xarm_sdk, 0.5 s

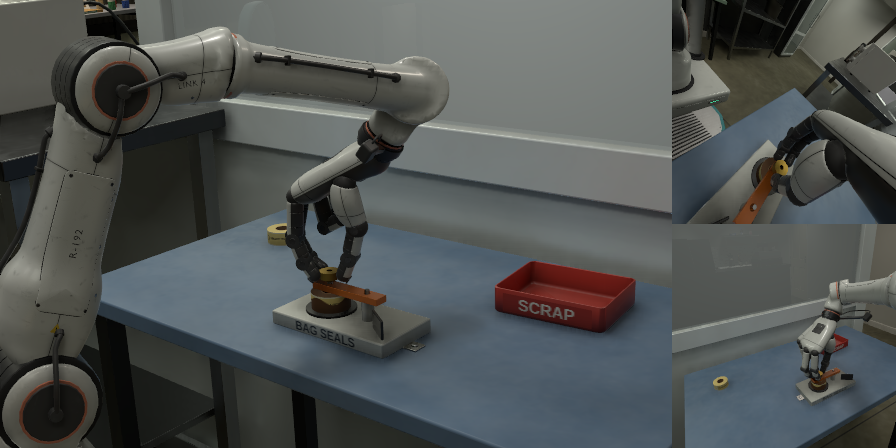R 520 -7 86, 1 0 -100, -28 96 -1, 21, tips 21 45 176, 34 87 178, 9 88 177, -14 61 79, -31 59 72. Base. Camera -378 -959 569, 66 69 -30, 71 -70 -5
arm.set_servo_cartesian([519.5, -7.0, 86.2, -179.5, 0.7, -163.4])
arm.set_gripper_position(131)
arm.move_thumb(21.1, 45.0, 176.2)
arm.move_index(34.4, 86.6, 177.6)
arm.move_middle(9.0, 88.1, 177.1)
arm.move_ring(-14.2, 61.4, 79.1)
arm.move_little(-31.1, 59.2, 72.0)
base.move(0.0, 0.0, 0.0)

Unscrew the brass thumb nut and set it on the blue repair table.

arm.set_servo_cartesian([518.2, -6.9, 85.3, -179.6, 0.3, -197.0])
arm.set_gripper_position(216)
arm.move_thumb(20.9, 38.8, 176.3)
arm.move_index(33.5, 95.8, 177.7)
arm.move_middle(9.1, 94.3, 177.1)
arm.move_ring(-14.2, 56.4, 84.1)
arm.move_little(-30.1, 55.2, 76.0)
